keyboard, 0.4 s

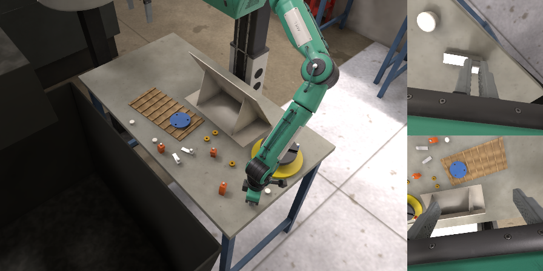R -232 623 1110, 0 100 0, -65 0 76, 110. L 181 1133 631, 0 100 0, -29 0 -96, 11. Base. Camera 2023, 0 76 65, 100 1 0

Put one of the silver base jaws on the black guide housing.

L> r18 w1 x11
